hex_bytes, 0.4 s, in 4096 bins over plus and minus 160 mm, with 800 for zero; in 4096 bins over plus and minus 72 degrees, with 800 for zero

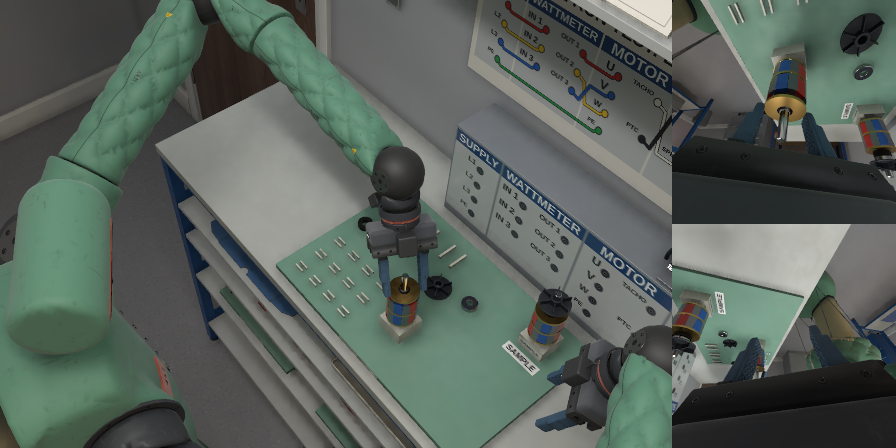R 310 1035 494, -42 89 17, -38 0 -93, 68. L 114 1098 739, 9 89 -45, 98 0 20, 53. Camera 1246, 0 78 62, 100 0 0

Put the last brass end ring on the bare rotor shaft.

80080080080080080061382580285A8008008009A9
